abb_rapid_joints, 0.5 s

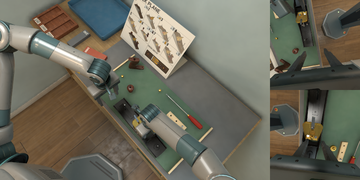R joints 116 34 -118 118 -77 73 3, 518 -170 51, -1 -6 -100, 96 -28 0, 58. L joints 126 23 -112 110 -61 74 -30, 519 70 167, 0 0 -100, -96 27 0, 80. Torso joints 620. Base. Camera 324 -221 1012, 32 23 -92, 57 -82 0
T_ROB_R: MoveAbsJ [115.6,34.4,-117.7,118.4,-77.0,72.8,2.7], vmax, fine, tool0;
T_ROB_R: g_MoveTo 58.5;
T_ROB_L: MoveAbsJ [125.8,23.4,-112.2,109.9,-60.6,74.4,-29.8], vmax, fine, tool0;
T_ROB_L: g_MoveTo 79.8;
Set_torso [620.5];
Set_base [0.0,0.0,0.0];

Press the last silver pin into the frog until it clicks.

T_ROB_R: MoveAbsJ [117.7,37.0,-115.1,121.5,-75.2,72.6,3.5], vmax, fine, tool0;
T_ROB_R: g_MoveTo 20.9;
T_ROB_L: MoveAbsJ [125.8,23.4,-112.2,109.8,-60.6,74.4,-29.8], vmax, fine, tool0;
